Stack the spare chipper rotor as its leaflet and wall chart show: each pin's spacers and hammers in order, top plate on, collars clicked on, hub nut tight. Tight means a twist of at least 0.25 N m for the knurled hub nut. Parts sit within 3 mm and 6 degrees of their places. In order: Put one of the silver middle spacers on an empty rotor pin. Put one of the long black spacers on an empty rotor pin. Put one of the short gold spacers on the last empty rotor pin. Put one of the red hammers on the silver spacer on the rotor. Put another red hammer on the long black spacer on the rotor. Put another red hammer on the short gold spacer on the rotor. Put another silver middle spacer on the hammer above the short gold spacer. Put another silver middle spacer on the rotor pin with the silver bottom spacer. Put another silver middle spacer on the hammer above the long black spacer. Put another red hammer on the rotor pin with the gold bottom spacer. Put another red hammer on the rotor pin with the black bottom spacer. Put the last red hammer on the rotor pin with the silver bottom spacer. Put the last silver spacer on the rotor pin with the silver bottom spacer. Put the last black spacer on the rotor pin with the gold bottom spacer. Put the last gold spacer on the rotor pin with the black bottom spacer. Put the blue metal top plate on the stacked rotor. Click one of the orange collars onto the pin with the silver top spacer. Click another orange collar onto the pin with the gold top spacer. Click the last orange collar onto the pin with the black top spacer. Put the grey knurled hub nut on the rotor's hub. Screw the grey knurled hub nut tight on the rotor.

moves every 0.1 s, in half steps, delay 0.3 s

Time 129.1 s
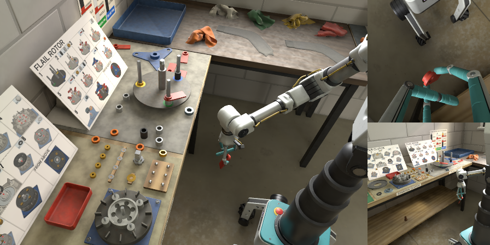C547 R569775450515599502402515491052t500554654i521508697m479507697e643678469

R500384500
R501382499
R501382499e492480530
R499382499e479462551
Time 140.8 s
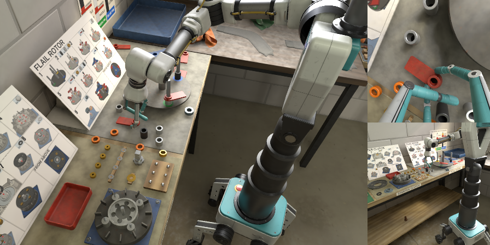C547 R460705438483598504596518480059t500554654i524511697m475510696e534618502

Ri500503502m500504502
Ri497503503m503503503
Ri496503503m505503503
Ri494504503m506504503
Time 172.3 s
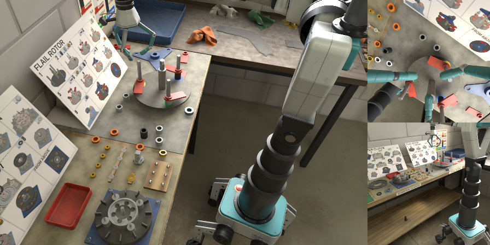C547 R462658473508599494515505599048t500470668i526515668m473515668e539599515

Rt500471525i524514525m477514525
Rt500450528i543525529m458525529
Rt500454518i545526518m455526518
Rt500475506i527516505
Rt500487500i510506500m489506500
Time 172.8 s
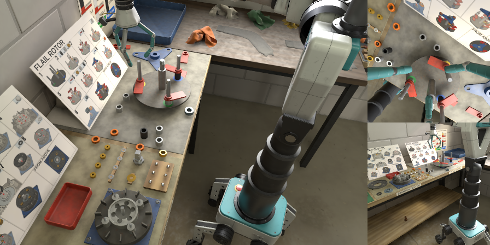C547 R462658473508599494515505599094t500446689i546526689m455526689e539599515

hold
hold
R501496499t500503500i498499500m502499500
Rt500509500i493496500m507496500
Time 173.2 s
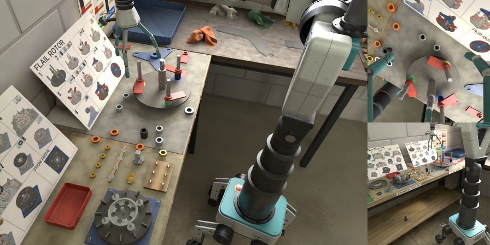C547 R462658473508599494515505599175t500406700i583548700m417548700e539599515

Rt500512500i490494500m510494500
Rt500512500i491495500m509494500
Rt500512500i491495500m509494500
R500494497t500511500i491495500m509495500
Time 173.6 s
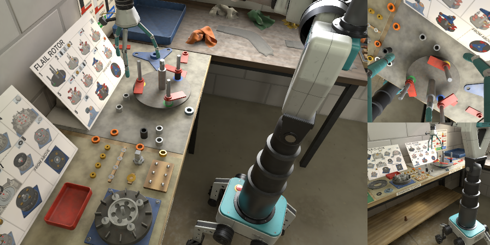C547 R462658473508599494515505599166t500411700i577545700m423545700e539599515

R497478497t500511500i491495500m509495500
R493464496500494500500t500511500i491495500m509495500e492478490
R483468495500470500500t500511500i491495500m509495500e482472478
R476484494500442500500t500511500i491494500m509495500
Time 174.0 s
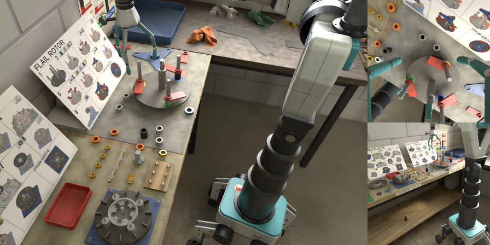C547 R462658473509599494515505599135t500428700i565538700m435537700e539599515

R470510494500420500500t500512500i491494500m510495500
R464528495499412499500t500512500i490494500m510494500
R464552495500412497500t500512500i490495500m510494500
R464574495500418497500t500512500i490495500m510494500
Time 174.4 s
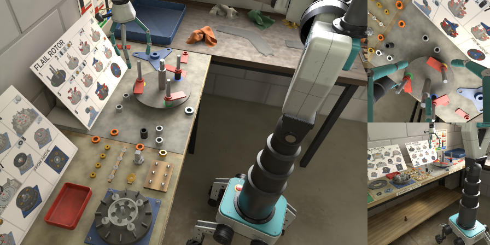C547 R459654473510599495495505600107t500443700i553530700m447531700e537595512

R470600494500432497500t500512500i490494500m510494500
R477620495499446499500t500512500i490494500m510494500e480550457
R486630498499462499500t500505500i489494500m511494500
R490626499500474500500t500506500i489494500m510494500
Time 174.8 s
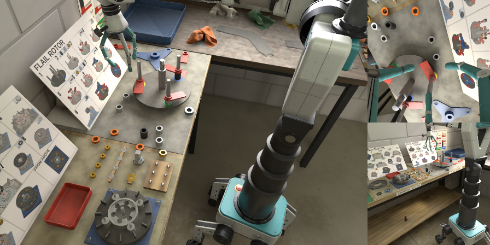C547 R453664473513599500447507585076t500460700i540523700m460523700e531598503

R494602497500486500500t500507498i494496498m506497498
R497576497t500520495i481489494m519489494
R500542497t500503499i494497499m506497499
Rt500493502i504502502m496502502
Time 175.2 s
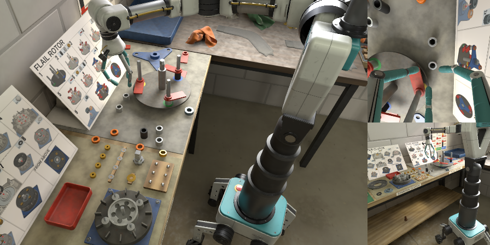C547 R450685473514599502430509571048t500470700i527516700m473515700e529607496

hold
hold
hold
hold
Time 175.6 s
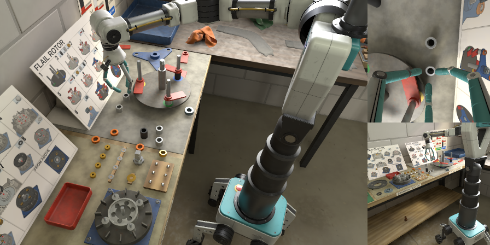C547 R449693473514599502429509570039t500474699i522513699m478513699e529612493

R503518497
R503538497
R503552497
R503550497
R503534497
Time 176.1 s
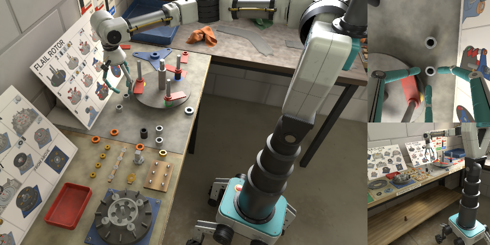C547 R449695473514599502429508570044t500472699i524514699m476514699e529613494

hold
hold
hold
hold
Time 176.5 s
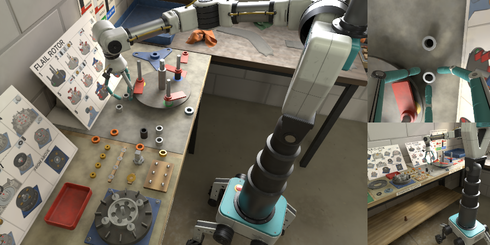C547 R450703473514599502429509570044t500472699i524514699m476514699e529617491

Rt500504500i496498500m504498500
hold
Rt500504500i496498500m504498500
Rt500504500i496498500m504498500
Rt500504500i496498500m504498500
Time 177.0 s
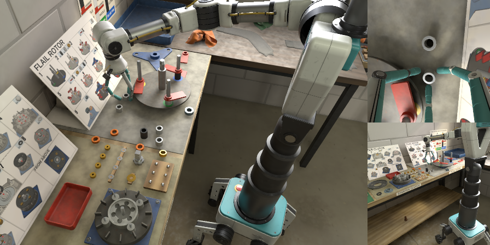C547 R450703473514599502429508570039t500474699i522513699m478513699e529618491

Rt500504500i496498500m504498500
Rt500504500i496498500m504498500
Rt500504500i496498500m504498500
Rt500504500i501500500m499500500
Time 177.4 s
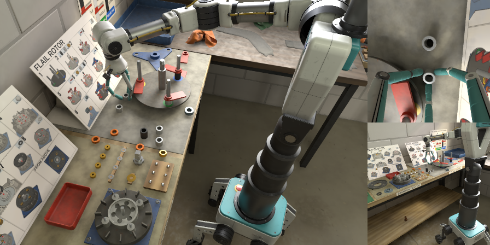C547 R450703473514599502429508570028t500480699i518510699m483510699e529618491

Rt500505498i493496497m507496497
Rt500510496i484491494m515491494
Rt500514494i477487491m522488491
Rt500514495
Rm520490492
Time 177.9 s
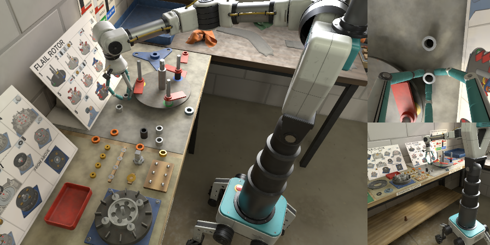C547 R450703473514599502429508570024t500483699i517510699m484509699e529617491

R500494497
R500488497
R503474497e500484506
R504456498e501474514
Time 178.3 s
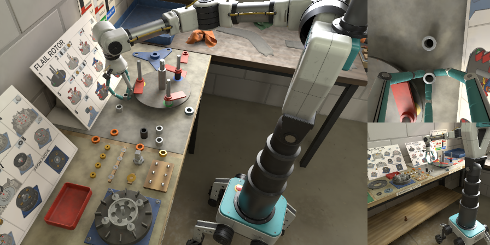C547 R450703473514599502429508570021t500485698i516509699m485508699e529618491

R506432503
R509406505m521491492
R513384512
R521372519
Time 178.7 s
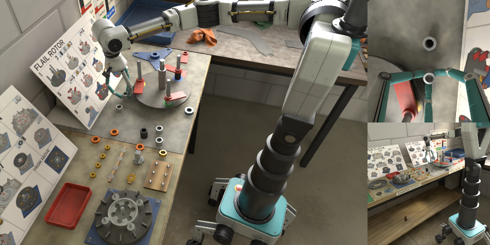C547 R450700473514599502429508570021t500485698i516510699m485508699e529615493

R530370527e518438549
R533370532e521436549
R540380539e528444553
R550398551e538444562
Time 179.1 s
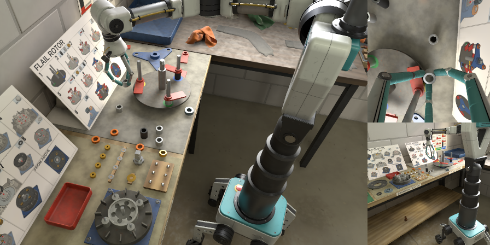C547 R451683475514599503429508570021t500485698i516509699m486509699e530608499

R552436553e540448560
R544476543
R529506524
R513510509t500512496i478488491m521492492
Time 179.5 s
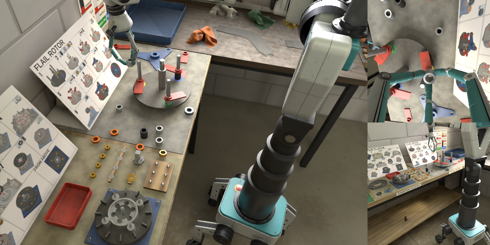C547 R458662482513599503429508570021t500485698i516509699m486509699e535597510

hold
hold
R503498497
hold
